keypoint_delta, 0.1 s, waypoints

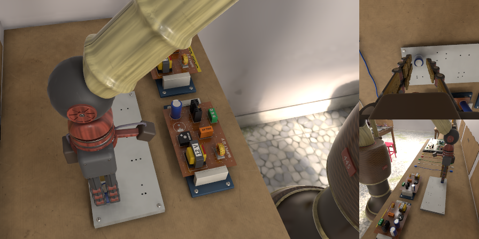R -102 607 288, -1 100 1, -26 -1 97, 37. Camera 676, 5 80 60, 100 -7 0

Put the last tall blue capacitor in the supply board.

R500510499495500520505500481
